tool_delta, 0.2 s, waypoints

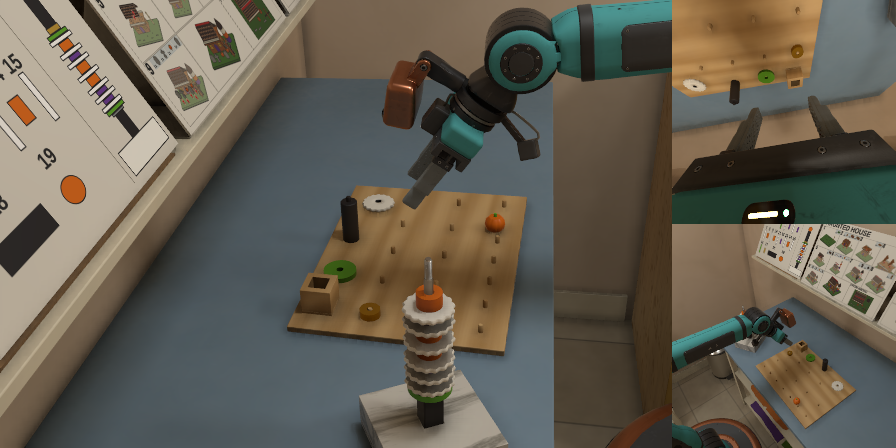R 69 547 986, -57 82 9, -16 0 -99, 65. Camera 1564, -4 52 85, 100 7 0

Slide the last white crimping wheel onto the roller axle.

R495394554501500500501
